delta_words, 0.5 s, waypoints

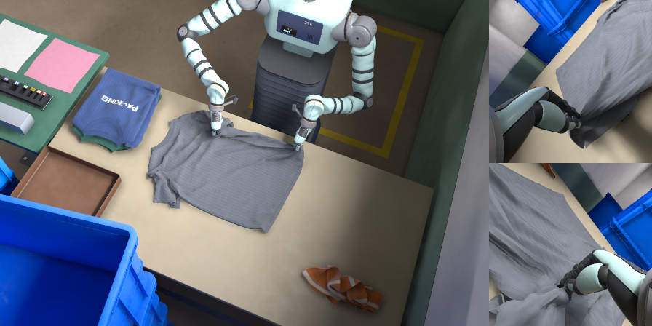R -30 1829 1122, 0 100 0, -12 0 -99, 0, tips 11 39 103, 17 36 103, 3 44 108. L 304 1788 1041, 0 100 0, 37 0 93, 0, tips 13 -32 105, 18 -44 106, 5 -43 103. Base. Camera 2671, 4 88 47, 100 -5 0

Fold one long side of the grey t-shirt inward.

R right 0 open 38t502473501i501527502m501522497 L right 0t503467482i497522489m500507496 B500500500
